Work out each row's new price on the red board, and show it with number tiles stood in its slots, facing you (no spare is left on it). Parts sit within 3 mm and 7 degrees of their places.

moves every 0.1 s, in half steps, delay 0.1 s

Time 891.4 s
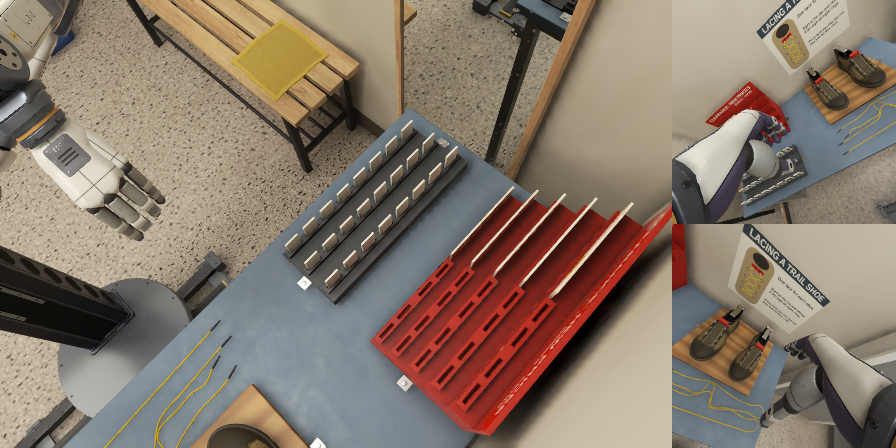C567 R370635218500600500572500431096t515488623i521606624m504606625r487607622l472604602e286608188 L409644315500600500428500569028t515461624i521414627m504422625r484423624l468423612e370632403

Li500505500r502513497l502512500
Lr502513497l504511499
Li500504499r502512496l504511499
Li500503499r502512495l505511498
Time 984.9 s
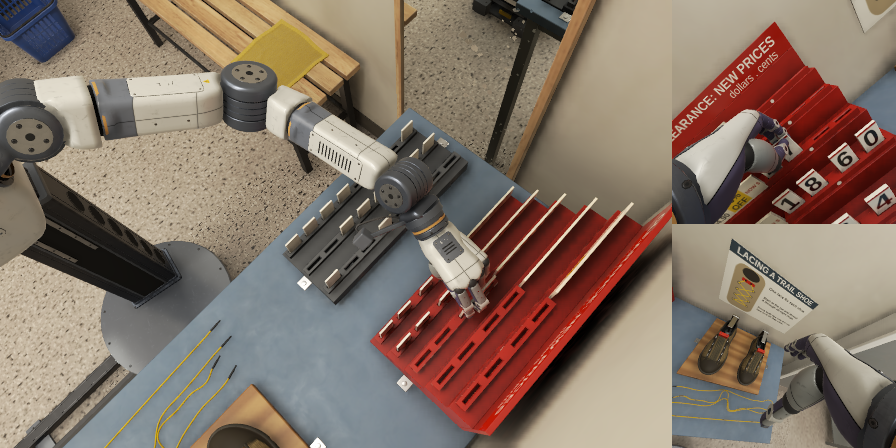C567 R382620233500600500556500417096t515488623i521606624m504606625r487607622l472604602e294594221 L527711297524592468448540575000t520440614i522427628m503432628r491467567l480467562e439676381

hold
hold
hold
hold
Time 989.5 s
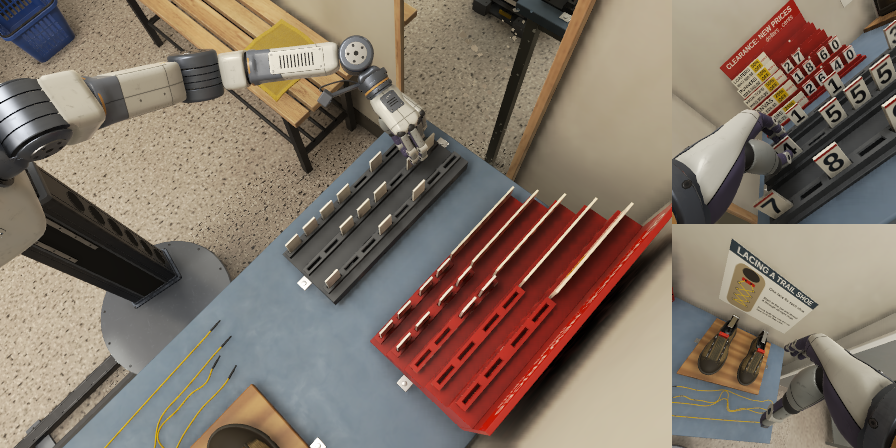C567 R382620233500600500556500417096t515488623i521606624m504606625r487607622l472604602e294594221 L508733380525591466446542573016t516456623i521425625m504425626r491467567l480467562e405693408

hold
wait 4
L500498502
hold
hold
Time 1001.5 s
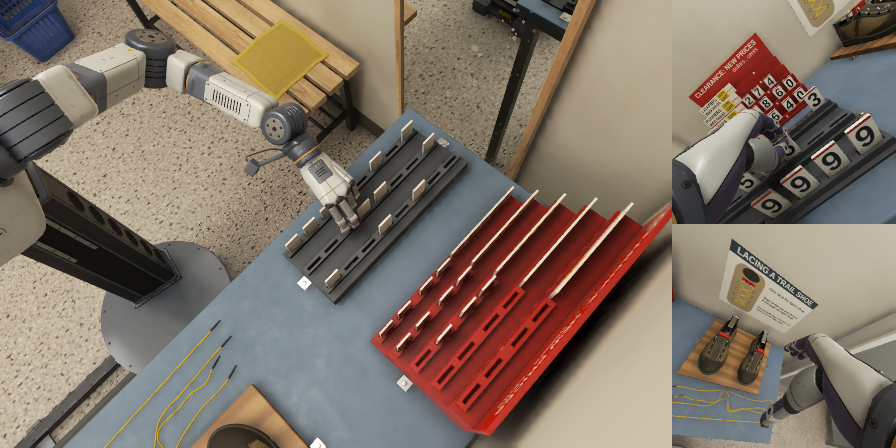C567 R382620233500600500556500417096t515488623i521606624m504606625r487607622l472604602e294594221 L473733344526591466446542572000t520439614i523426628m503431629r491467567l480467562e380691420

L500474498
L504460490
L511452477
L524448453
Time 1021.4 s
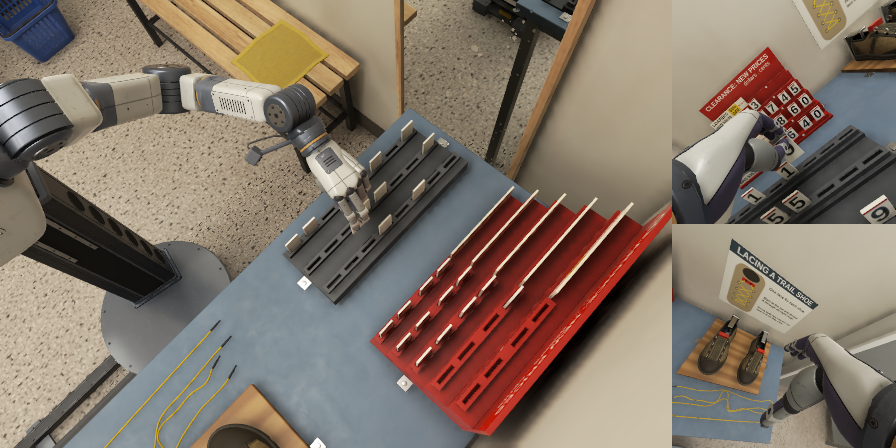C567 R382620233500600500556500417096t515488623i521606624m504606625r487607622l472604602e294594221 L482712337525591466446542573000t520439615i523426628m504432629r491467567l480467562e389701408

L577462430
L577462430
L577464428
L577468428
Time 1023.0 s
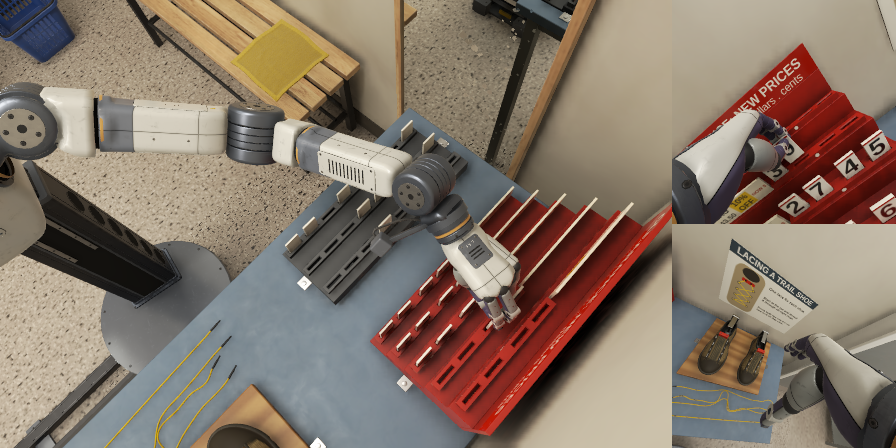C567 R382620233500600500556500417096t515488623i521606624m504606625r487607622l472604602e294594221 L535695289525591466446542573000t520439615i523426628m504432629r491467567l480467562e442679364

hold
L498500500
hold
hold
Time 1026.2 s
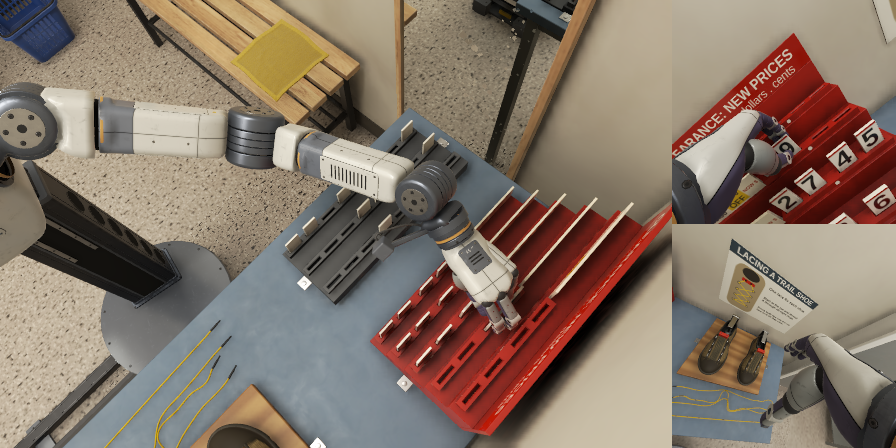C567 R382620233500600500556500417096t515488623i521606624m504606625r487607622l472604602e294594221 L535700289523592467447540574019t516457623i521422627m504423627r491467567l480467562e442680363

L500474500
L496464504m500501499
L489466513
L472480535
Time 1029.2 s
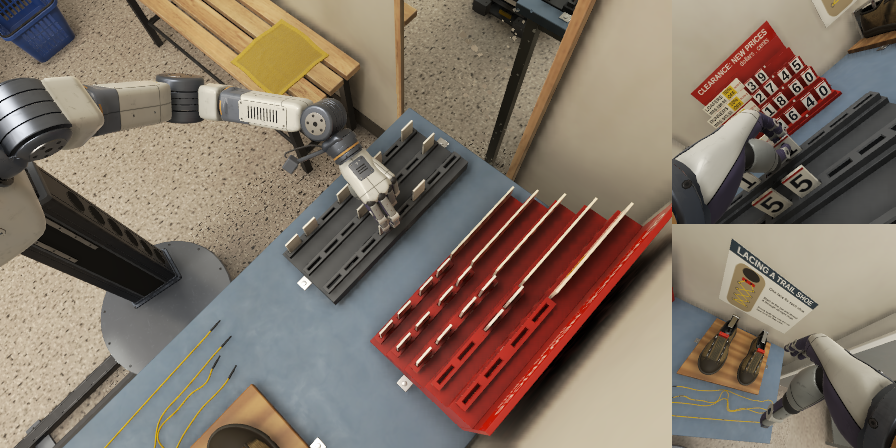C567 R382620233500600500556500417096t515488623i521606624m504606625r487607622l472604602e294594221 L493730343525591466446542572004t518445618i523426627m504427626r491467567l480467562e393703404

Lt501496497i500502500
Lt501495496i500502500m500503500
Lt501494495i500502500m500503500
Lt501494495i500502500
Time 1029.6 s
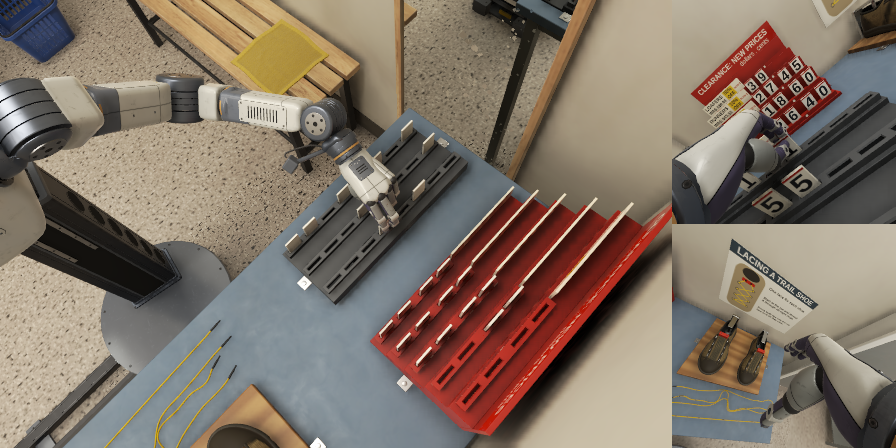C567 R382620233500600500556500417096t515488623i521606624m504606625r487607622l472604602e294594221 L493730343525591466446542572000t519441615i523427628m504430627r491467567l480467562e393703404

Lm499503500
Lt500496498m499503500
hold
hold
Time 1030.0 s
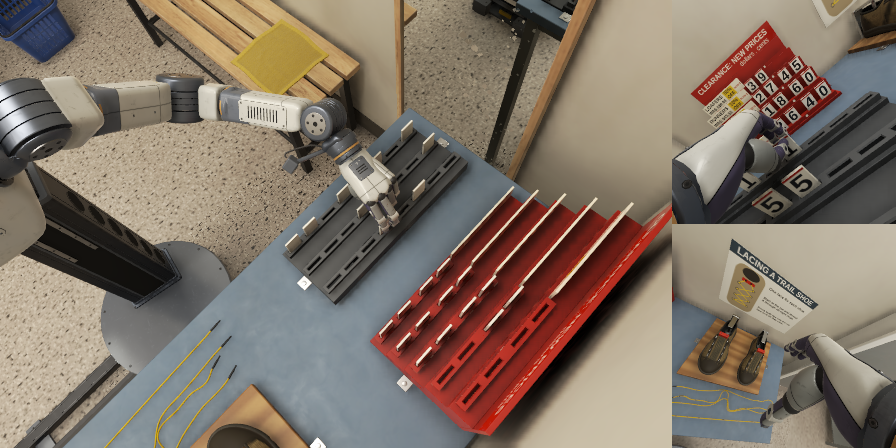C567 R382620233500600500556500417096t515488623i521606624m504606625r487607622l472604602e294594221 L493730343525591466446542572000t520439614i523426628m502431628r491467567l480467562e393703404

L500488500
L500474498
L504458490
L509448480
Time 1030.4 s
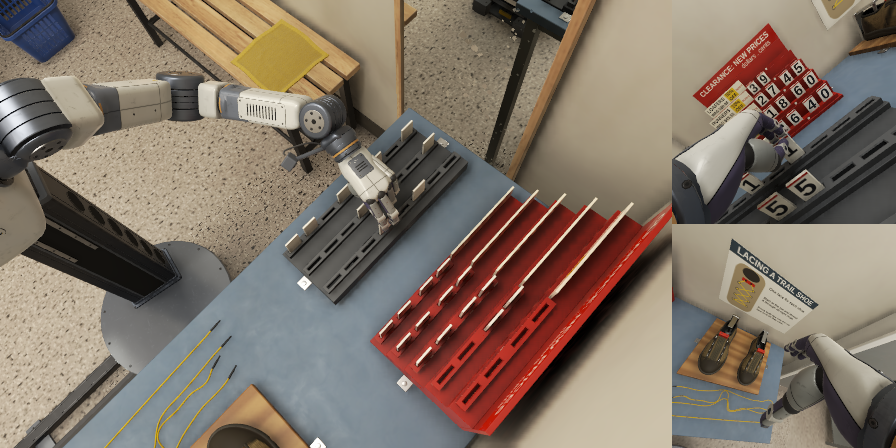C567 R382620233500600500556500417096t515488623i521606624m504606625r487607622l472604602e294594221 L493725342525591466445542572000t520439614i523426628m502431628r491467567l480467562e394702405

L520442455
L531440433
L538442418
L540446412
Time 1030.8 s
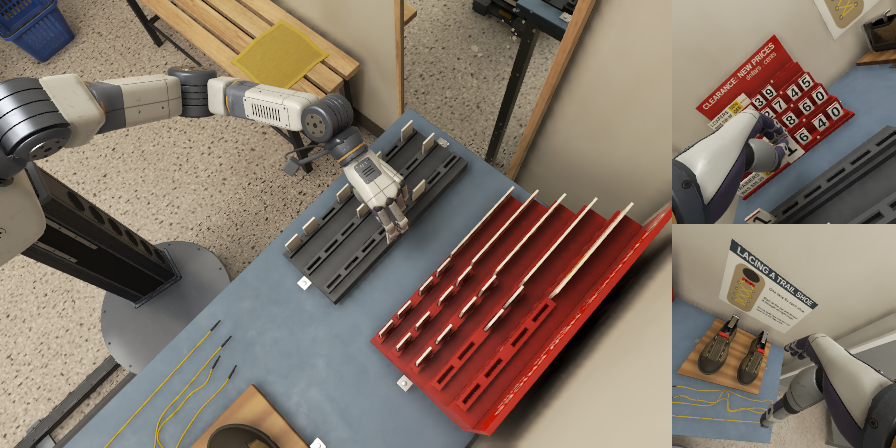C567 R382620233500600500556500417096t515488623i521606624m504606625r487607622l472604602e294594221 L499713329525591466446542572000t520439614i523426628m502431628r491467567l480467562e406698403

L540450412
L542452410
L542456410
L542458410
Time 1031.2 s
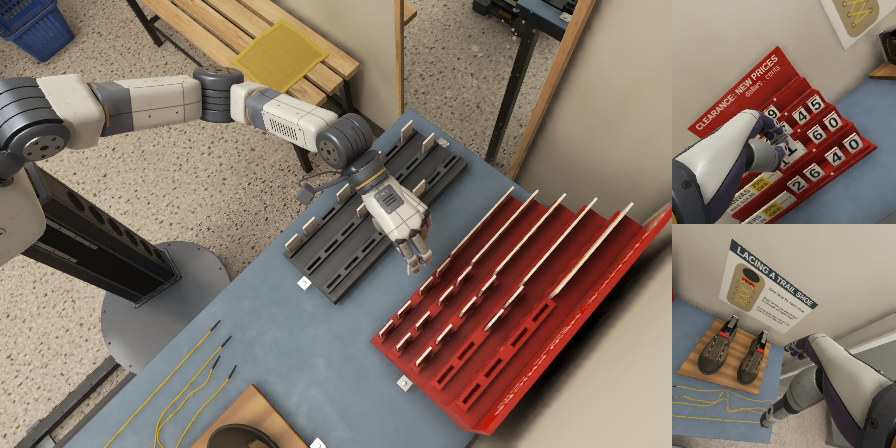C567 R382620233500600500556500417096t515488623i521606624m504606625r487607622l472604602e294594221 L508703311525591466446542573000t520439614i523426628m502431628r491467567l480467562e422691394

L544462408
L544466406
L544470406
L544476410
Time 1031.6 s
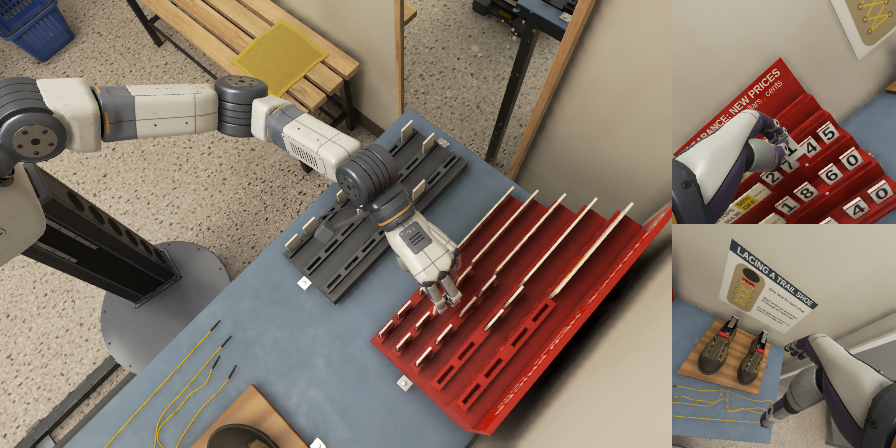C567 R382620233500600500556500417096t515488623i521606624m504606625r487607622l472604602e294594221 L517695291525591466445542572000t520439614i523426628m502431628r491467567l480467562e435684379

L537490426
L526500445
L516508465
L509510480
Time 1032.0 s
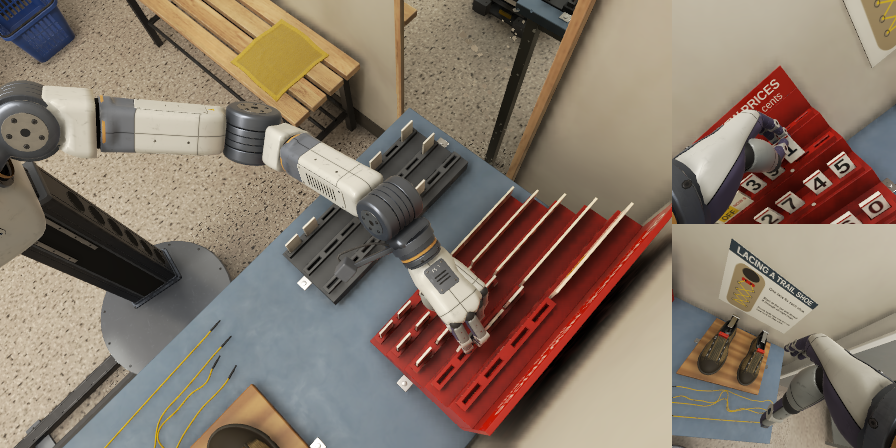C567 R382620233500600500556500417096t515488623i521606624m504606625r487607622l472604602e294594221 L523694279525591466445542573000t520439614i523426628m502431628r491467567l480467562e440683365

L504508492
hold
hold
hold
L500504500502502502500
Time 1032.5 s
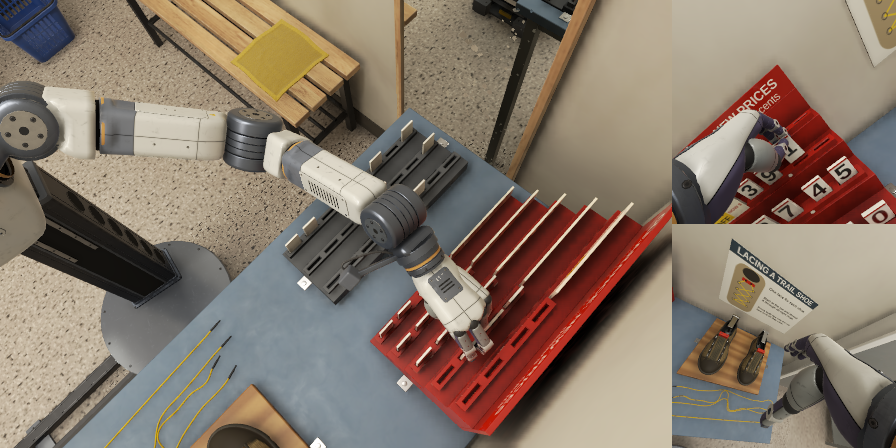C567 R382620233500600500556500417096t515488623i521606624m504606625r487607622l472604602e294594221 L524695278525591466446542572000t520439614i523426628m502431628r491467567l480467562e440684364

L502506500502504504500
L502508500
L500510500
L500512502
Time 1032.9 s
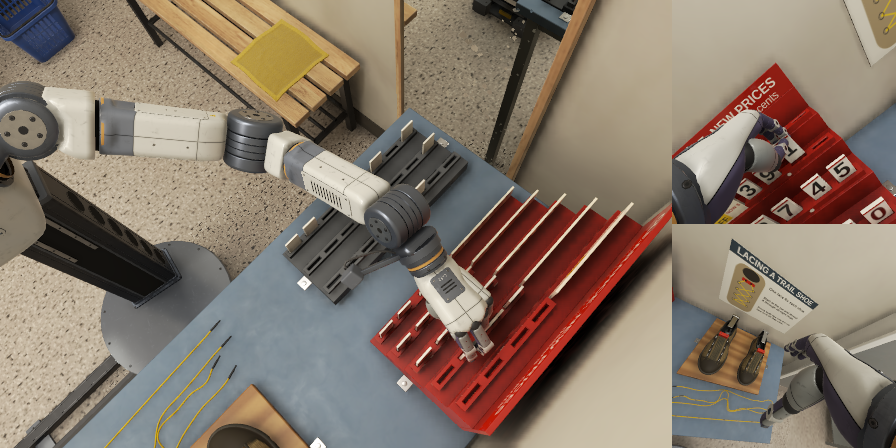C567 R382620233500600500556500417096t515488623i521606624m504606625r487607622l472604602e294594221 L524697278523591467446541574000t520439614i523426628m502431628r491467567l480467562e440683363

L500510502
L500510500
L500512498
L500510500
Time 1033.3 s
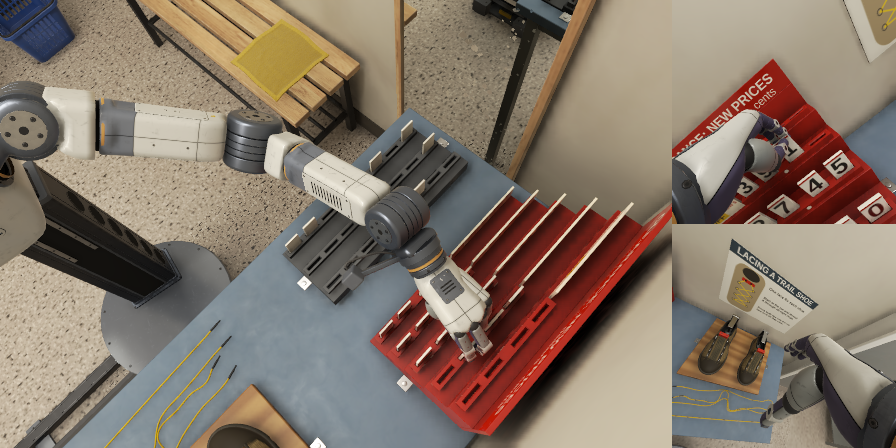C567 R382620233500600500556500417096t515488623i521606624m504606625r487607622l472604602e294594221 L524699278523591467446541574000t520439614i523426628m502431628r491467567l480467562e440684363

L500508500
hold
hold
Lt498510506i498497500m500497500
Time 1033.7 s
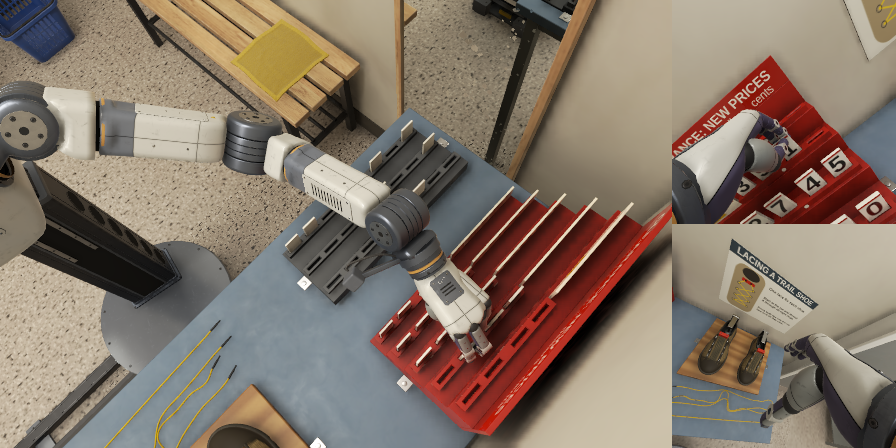C567 R382620233500600500556500417096t515488623i521606624m504606625r487607622l472604602e294594221 L524700278523591466446541574000t520439614i523426628m502431628r491467567l480467562e439684363

Lt498511506
Lt498512506
Lt498512505i499498499m500497499
Li500498499m501497499
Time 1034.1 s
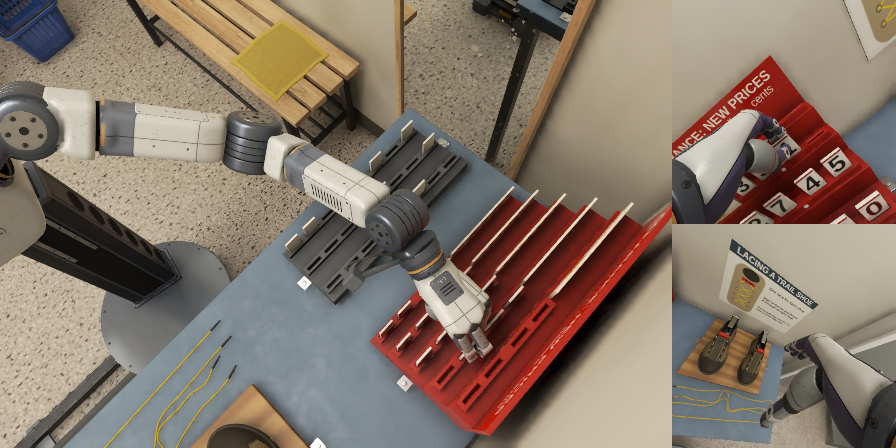C567 R382620233500600500556500417096t515488623i521606624m504606625r487607622l472604602e294594221 L524700278523591467446541574009t517450620i521424628m502428628r491467567l480467562e439685363

Lt499505502
Li501498500m501497500
Lm501498499
hold
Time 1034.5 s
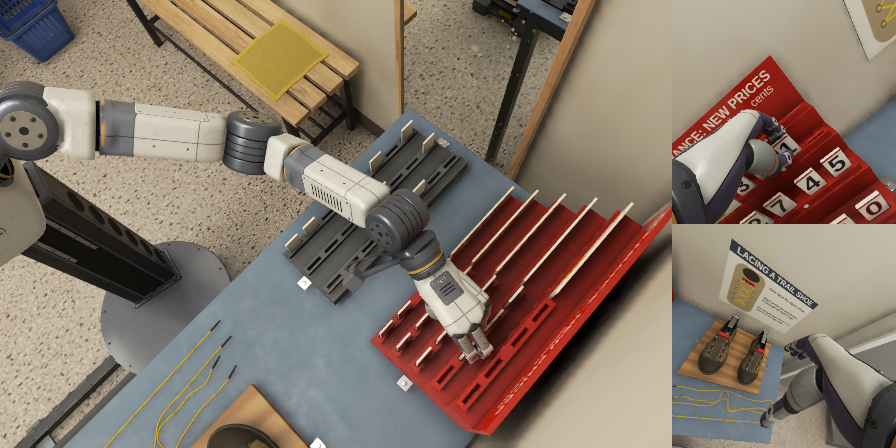C567 R382620233500600500556500417096t515488623i521606624m504606625r487607622l472604602e294594221 L524700278523591467446541574018t516456623i521422627m503425627r491467567l480467562e439685363

hold
Lm500500499
Lm500501499
L500498500
L500488500
L500476500
L496466504
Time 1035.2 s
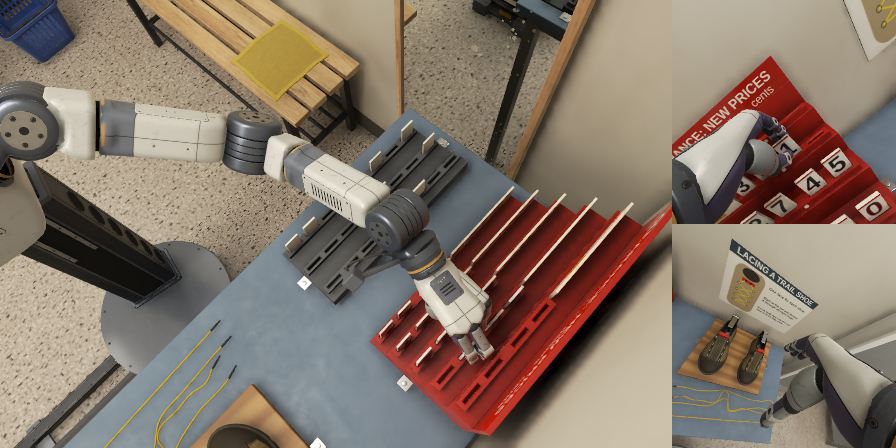C567 R382620233500600500556500417096t515488623i521606624m504606625r487607622l472604602e294594221 L524700278523591467446541574018t516457623i521421627m504425625r491467567l480467562e439684363

L493464512
L480476535
L467492560
L456508580
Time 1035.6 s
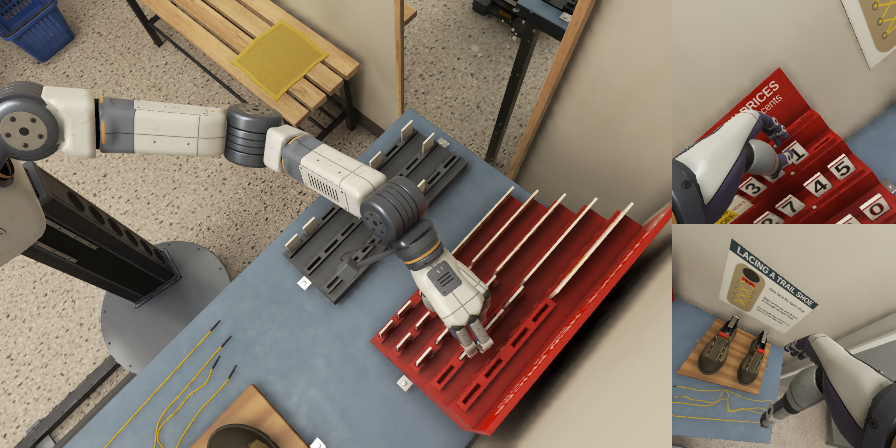C567 R382620233500600500556500417096t515488623i521606624m504606625r487607622l472604602e294594221 L521693283524591467446541574018t516457623i521421627m504425625r491467567l480467562e438683372

L450518586500500500500
L448526588
L448530588
L450532588
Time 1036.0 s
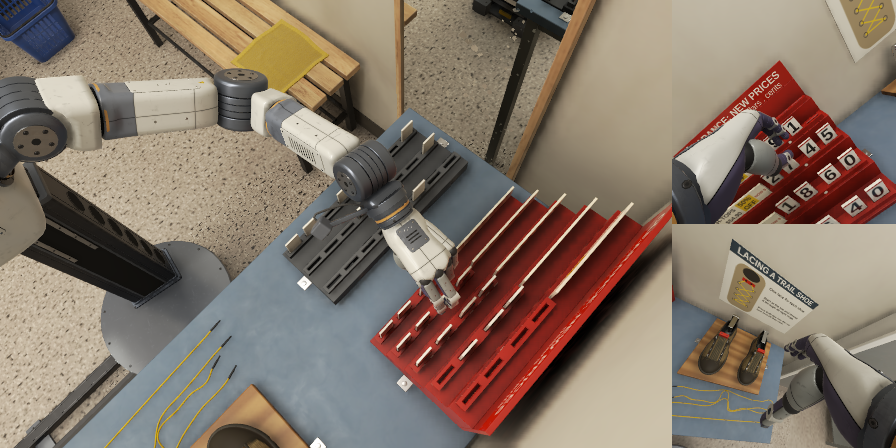C567 R382620233500600500556500417096t515488623i521606624m504606625r487607622l472604602e294594221 L510697301524591467446541574018t516457623i521421627m504425625r491467567l480467562e428685392

L452536588500500500500
L452538590
L452540590500498500500
L452542590
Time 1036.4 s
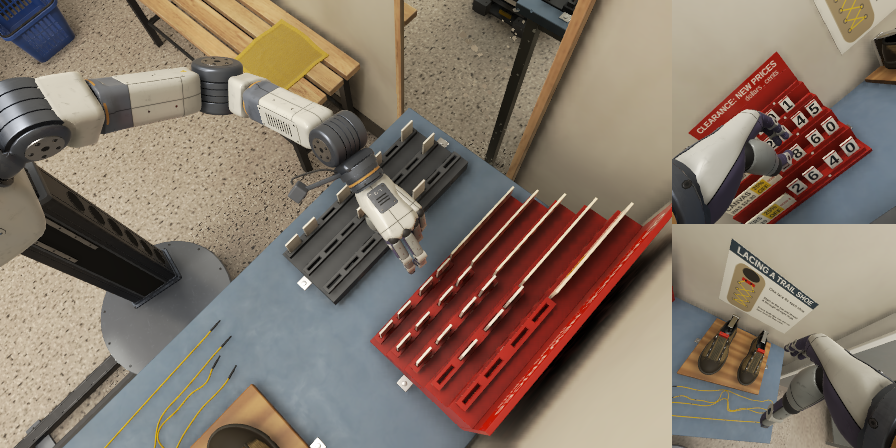C567 R382620233500600500556500417096t515488623i521606624m504606625r487607622l472604602e294594221 L500704320525591467446542573018t516457623i521421627m504425625r491467567l480467562e412693403

L452546588
L454548586500500500500
L456548584
L456552582
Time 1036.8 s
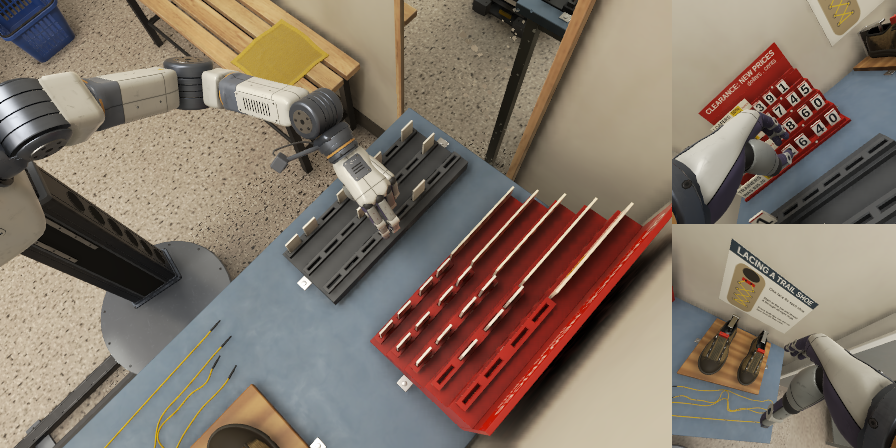C567 R382620233500600500556500417096t515488623i521606624m504606625r487607622l472604602e294594221 L490713338526591466446542573018t516457623i521421627m504425625r491467567l480467562e394698409

L459554576
L469554557
L482552535
L493548516500500500500
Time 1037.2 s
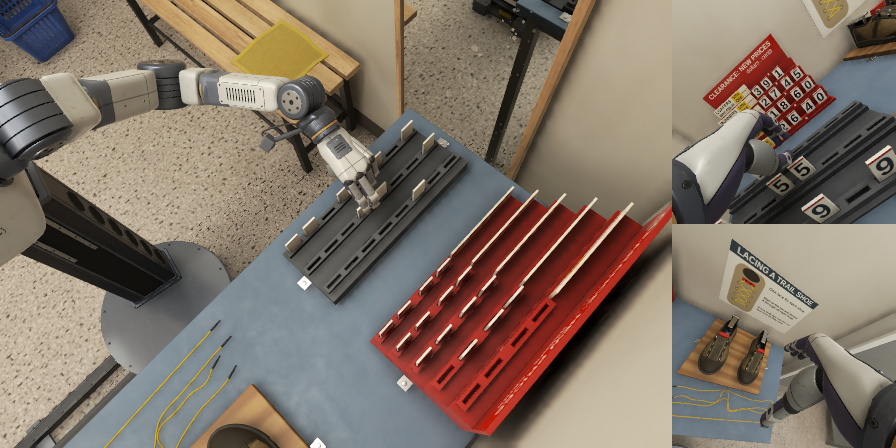C567 R382620233500600500556500417096t515488623i521606624m504606625r487607622l472604602e294594221 L482724352525591466446542573018t516457623i521421627m504425625r491467567l480467562e382701410

L498544504
L500532500
L500520498
L500508500
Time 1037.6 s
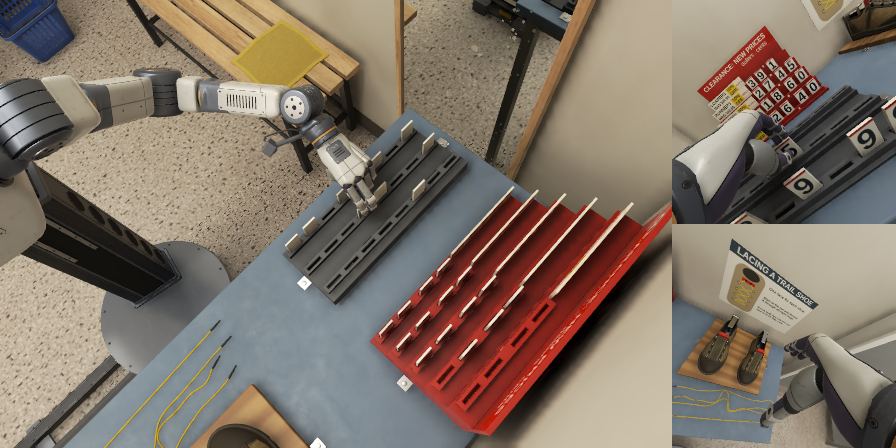C567 R382620233500600500556500417096t515488623i521606624m504606625r487607622l472604602e294594221 L482732353525591466446542573018t516457623i521421627m504425625r491467567l480467562e380704408

hold
hold
hold
Lt502489496i500506500m499503501
Lt502489495i501503500
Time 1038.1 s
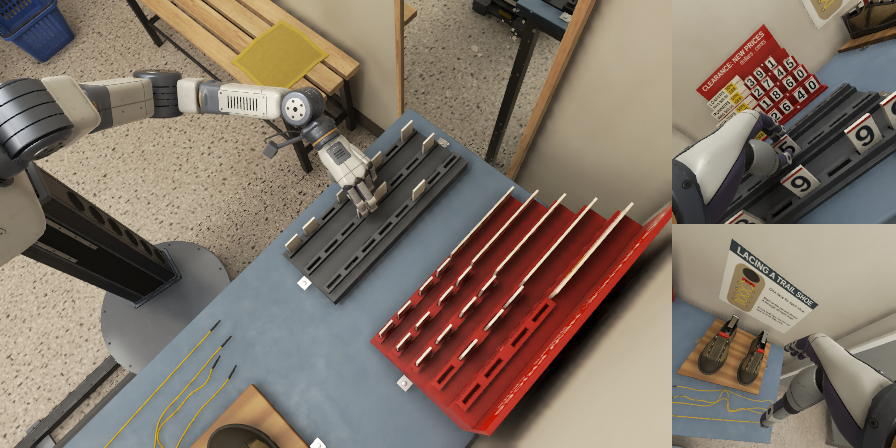C567 R382620233500600500556500417096t515488623i521606624m504606625r487607622l472604602e294594221 L482733353525591466446542573018t516457623i521421627m504425625r491467567l480467562e380704408

Lt502489495
Lt502492496i501502501m500503501
Lt501494497
hold
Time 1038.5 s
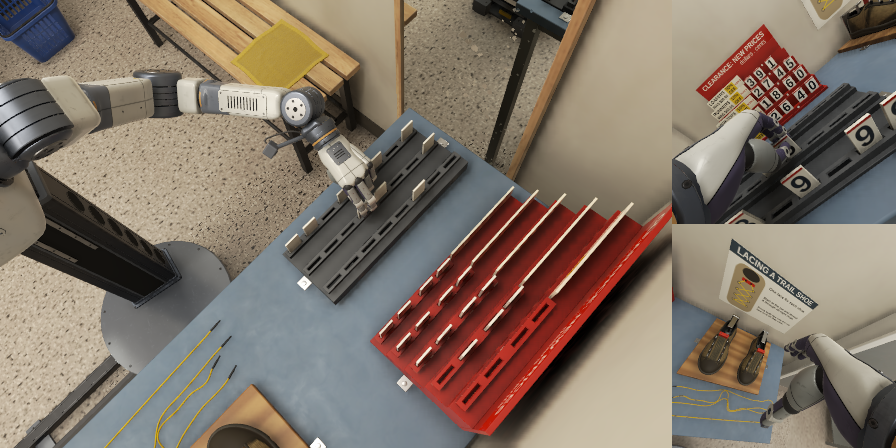C567 R382620233500600500556500417096t515488623i521606624m504606625r487607622l472604602e294594221 L482733353525591466446542573000t519443617i523425628m503429627r491467567l480467562e380704408

Lt500497498i500503500m500503501
Lt501496497i500504500
Lt501495496
Lt501495496m500503500
Lt500495497
hold
L500498500t500496498m500502500
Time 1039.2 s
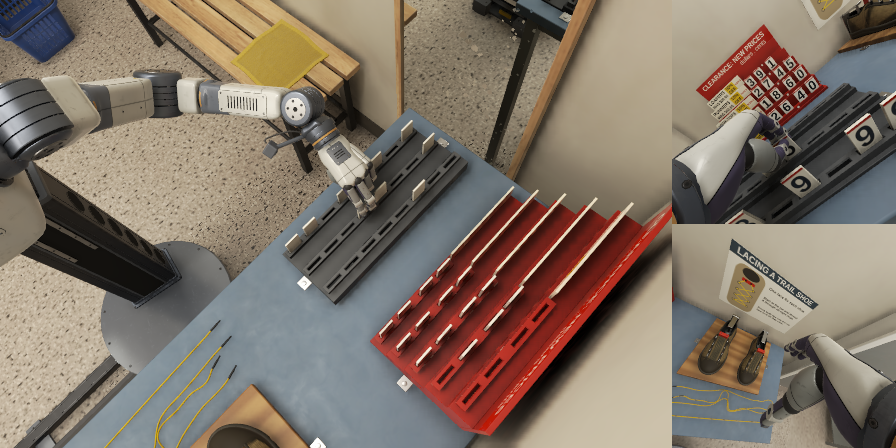C567 R382620233500600500556500417096t515488623i521606624m504606625r487607622l472604602e294594221 L482733353525591466446542573000t519440615i523426628m503432628r491467567l480467562e380704408

L500488500
L500476498
L504464492
L507454482
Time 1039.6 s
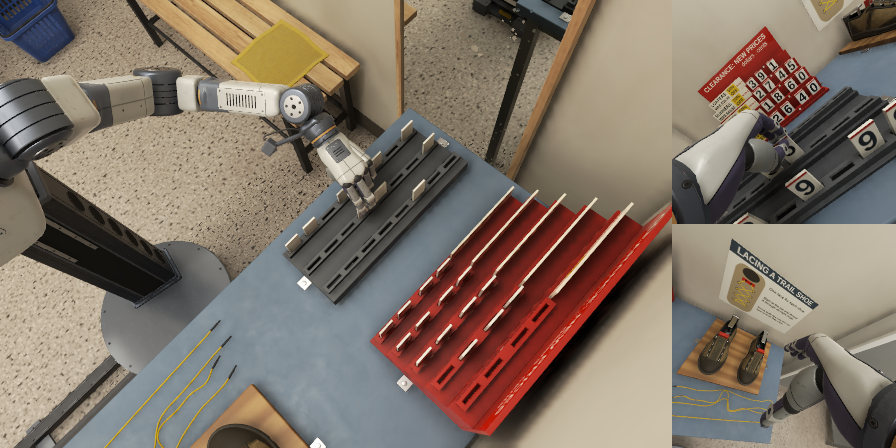C567 R382620233500600500556500417096t515488623i521606624m504606625r487607622l472604602e294594221 L482728353525591466446542573000t519440615i523426628m503432629r491467567l480467562e381703410

L516450459
L523448435
L530446417
L532450412
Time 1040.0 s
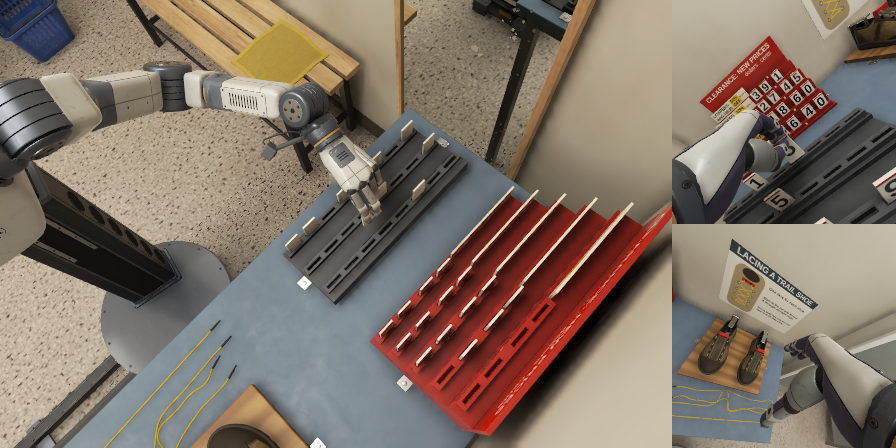C567 R382620233500600500556500417096t515488623i521606624m504606625r487607622l472604602e294594221 L487718340525591467446542573000t519440615i523426628m503432629r491467567l480467562e391700409

L534454410
L534456410
L534458410
L536460408
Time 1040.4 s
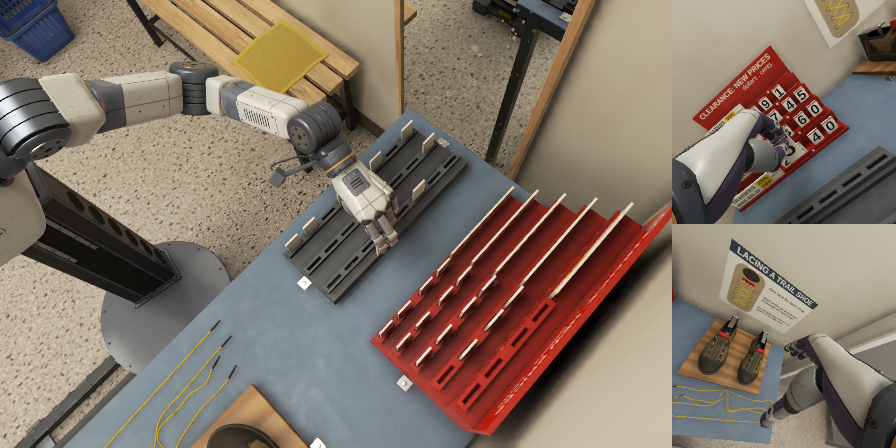C567 R382620233500600500556500417096t515488623i521606624m504606625r487607622l472604602e294594221 L494708321525591467446542573000t519440615i523426628m503432629r491467567l480467562e407697403

L536462406
L536464406
L536466406
L536466404
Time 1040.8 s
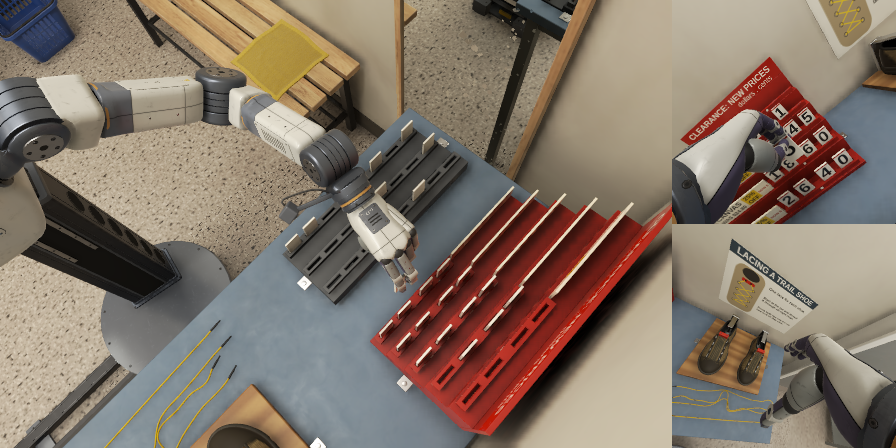C567 R382620233500600500556500417096t515488623i521606624m504606625r487607622l472604602e294594221 L501701302525591467446542573000t519440615i523426628m503432629r491467567l480467562e423691392

L538468404
L538472404e550490414
L538478406
L534484410498500500500
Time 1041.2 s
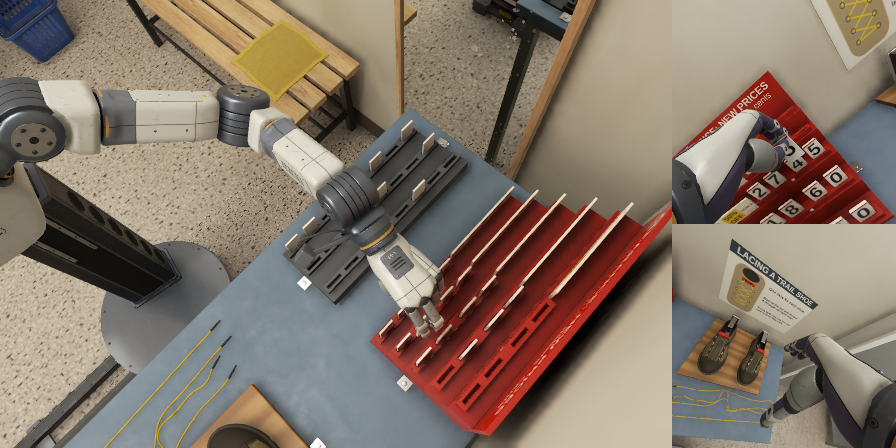C567 R382620233500600500556500417096t515488623i521606624m504606625r487607622l472604602e294594221 L510695282525591467446542573000t519440615i523426628m503432629r491467567l480467562e434688375

L529492429
L522502445
L513508467
L507510482
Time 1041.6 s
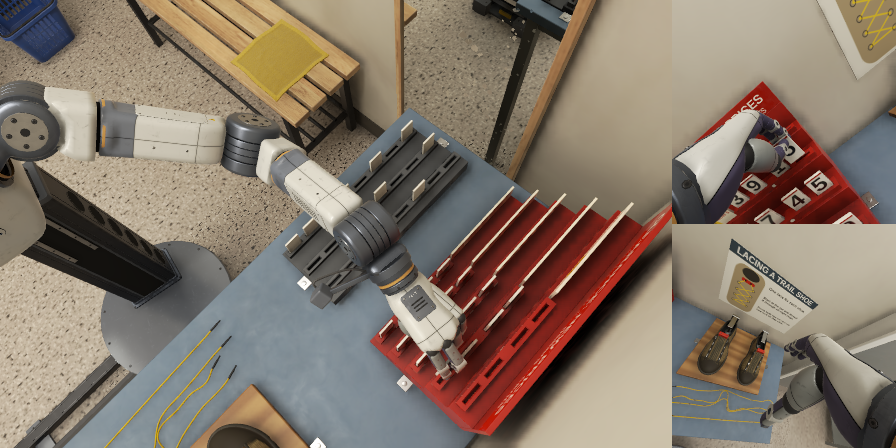C567 R382620233500600500556500417096t515488623i521606624m504606625r487607622l472604602e294594221 L515694270525591466445542573000t519440615i523426628m503432629r491467567l480467562e438687362

L504508492
hold
L500500500
hold
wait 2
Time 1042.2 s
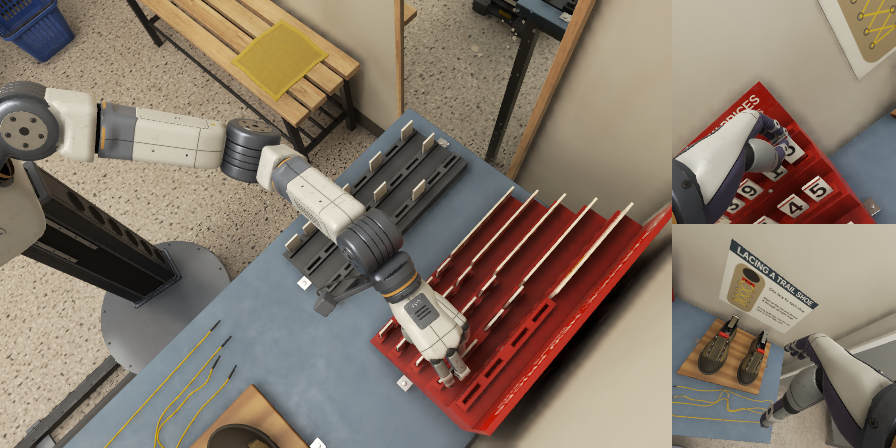C567 R382620233500600500556500417096t515488623i521606624m504606625r487607622l472604602e294594221 L515695269525591466446542572000t519440615i523426628m503432629r491467567l480467562e438687361

L498502500
L498506498502498498500
L498508498502496498500
L498508498
L500510500
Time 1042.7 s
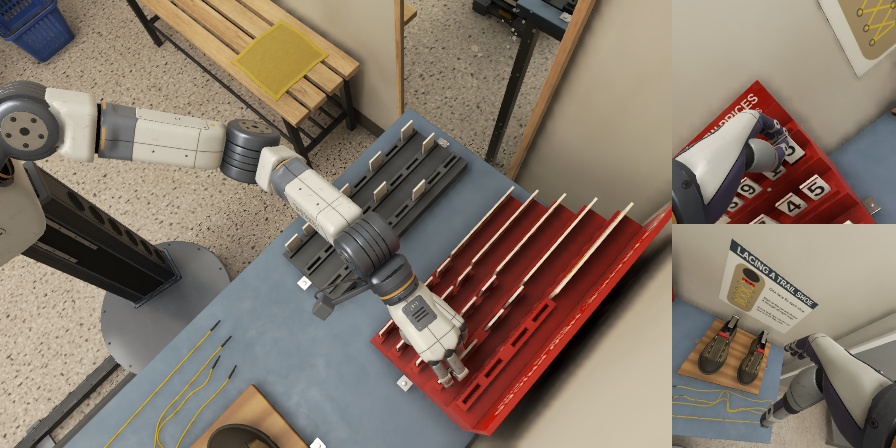C567 R382620233500600500556500417096t515488623i521606624m504606625r487607622l472604602e294594221 L515697269527591467445542572000t519440615i523426628m503432629r491467567l480467562e437688361

L502512502
L500512502
L500510500
L500510500
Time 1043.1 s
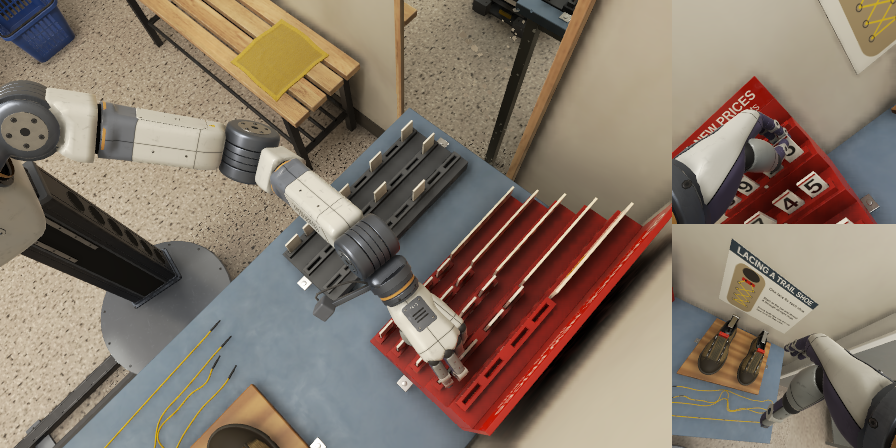C567 R382620233500600500556500417096t515488623i521606624m504606625r487607622l472604602e294594221 L515699269527591467445542572000t519440615i523426628m503432629r491467567l480467562e437689361

L500510500
hold
L500502500
hold
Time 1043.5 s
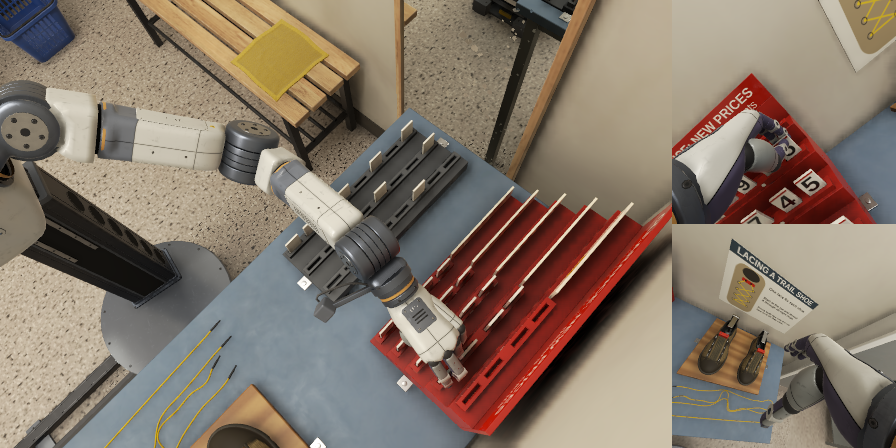C567 R382620233500600500556500417096t515488623i521606624m504606625r487607622l472604602e294594221 L515700269527591467445542572000t519440615i523426628m503432629r491467567l480467562e436689361

hold
Lt498511506i498497500m500496500
Lm500497500
Lt498512506m500497500
Lt498512505i499498500m500497500
Lt498508503i500498500
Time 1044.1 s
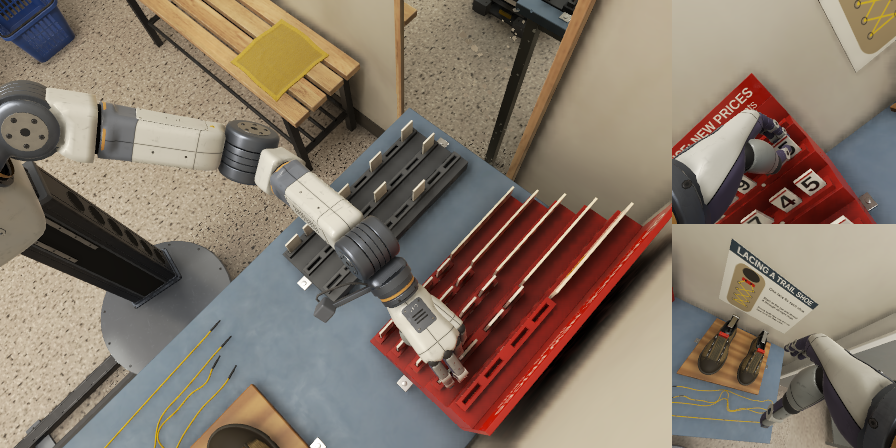C567 R382620233500600500556500417096t515488623i521606624m504606625r487607622l472604602e294594221 L515700269527591467445542572010t517451621i521424628m503428629r491467567l480467562e436689361

Lt499504502i500498500m501497500
Li500498499m501497499
Lt500499500i500498500
Li500498500m500497500
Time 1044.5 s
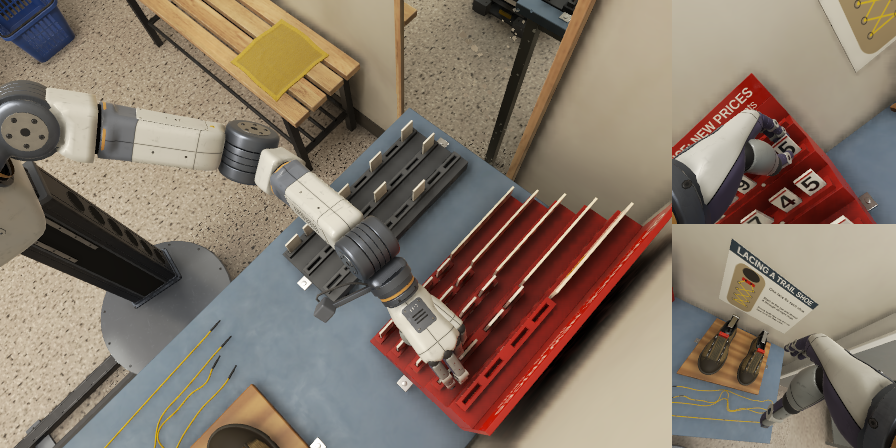C567 R382620233500600500556500417096t515488623i521606624m504606625r487607622l472604602e294594221 L515700269527591467445542572019t516457623i521422628m504425628r491467567l480467562e436689361

Li500498499m500498499
Li500498500m500498499
Li500498500
L500498500i500499500m500500499
L500488500i500498500m500501499
L500474500m500502499
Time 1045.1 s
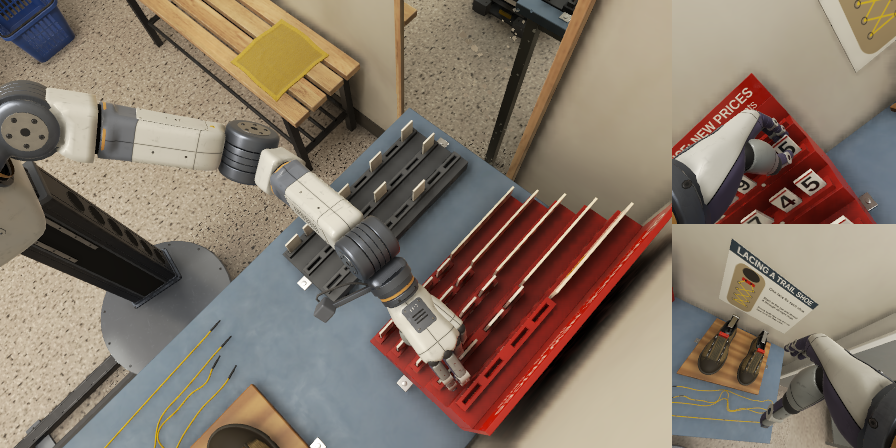C567 R382620233500600500556500417096t515488623i521606624m504606625r487607622l472604602e294594221 L515700269527591467445542572021t516457623i521419628m504422627r491467567l480467562e437689361

L498464506i500499500m500502499
L497466516i500499500
L494476544
L491494574
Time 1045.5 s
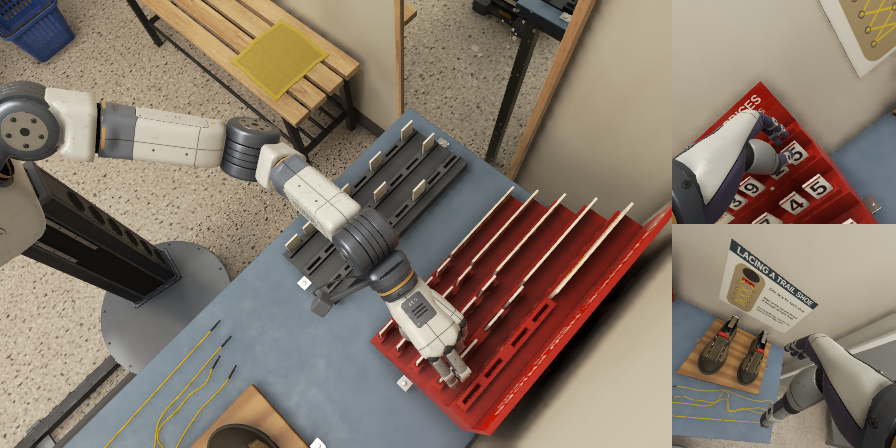C567 R382620233500600500556500417096t515488623i521606624m504606625r487607622l472604602e294594221 L515694270527591467445542572021t516457623i521417628m504424626r491467567l480467562e438687362

L492506596
L493514604
L495520608500502502500i500499500
L495526608e459506576
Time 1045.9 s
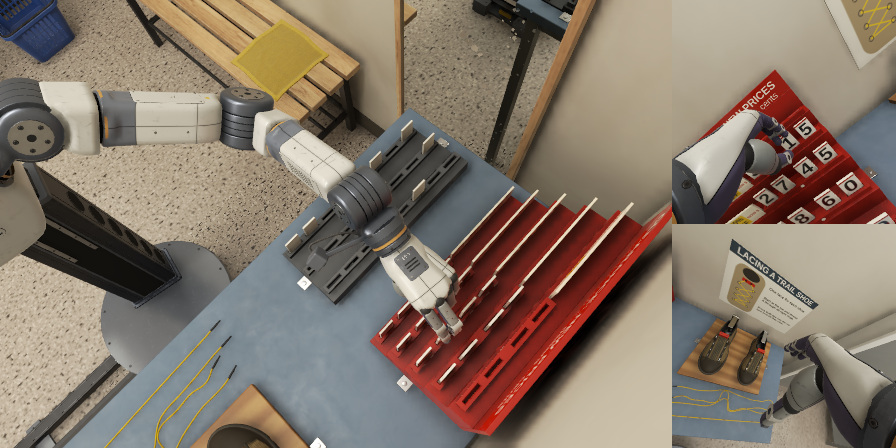C567 R382620233500600500556500417096t515488623i521606624m504606625r487607622l472604602e294594221 L513694289527591467445542572021t516457623i521416628m504425626r491467567l480467562e434686379

L495528606
L495532604
L497534606
L497536606
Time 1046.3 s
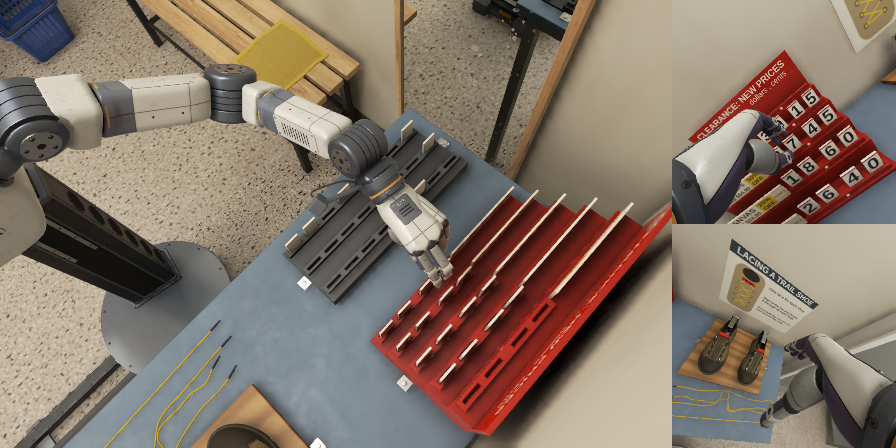C567 R382620233500600500556500417096t515488623i521606624m504606625r487607622l472604602e294594221 L512701314526591467445542572022t516457623i521415628m504425626r491467567l480467562e422689396

L497536604
L497538602500502500500
L497542602
L497544602
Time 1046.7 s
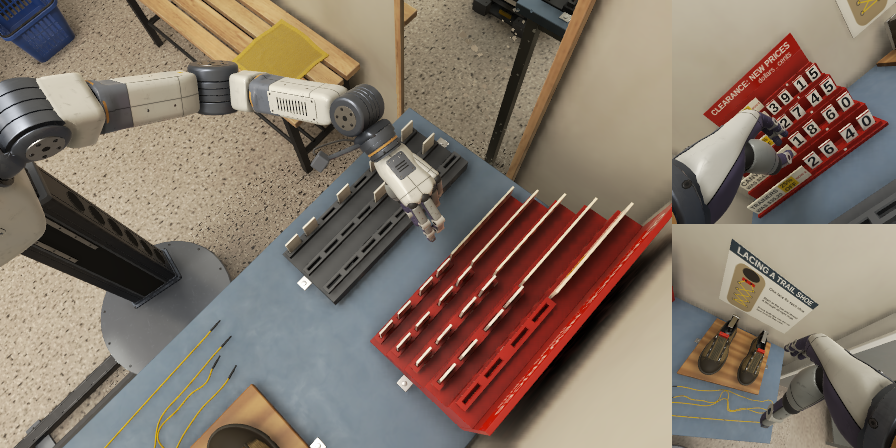C567 R382620233500600500556500417096t515488623i521606624m504606625r487607622l472604602e294594221 L511708336526590466446543572022t516457623i521415628m504425626r491467567l480467562e413694401

L496548598
L498550592500500502500
L499552572
L498550546
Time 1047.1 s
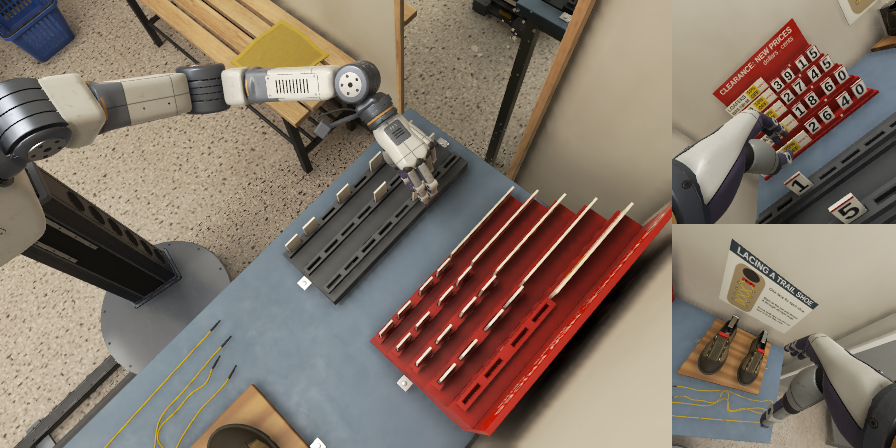C567 R382620233500600500556500417096t515488623i521606624m504606625r487607622l472604602e294594221 L510718356525590466446543572022t516457623i521415628m504425626r491467567l480467562e407696403

L499548522
L500544506
L500534500
L500520500
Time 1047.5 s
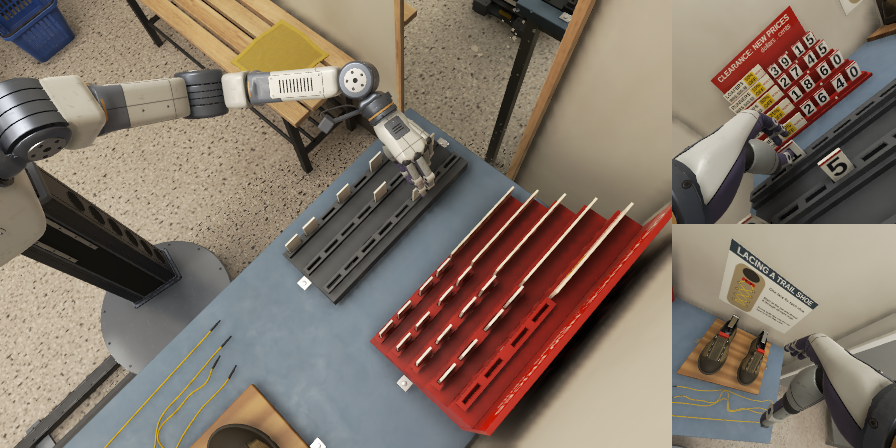C567 R382620233500600500556500417096t515488623i521606624m504606625r487607622l472604602e294594221 L510727361525591466446542572022t516457623i521415628m504425626r491467567l480467562e407698401

L500508500
hold
hold
hold
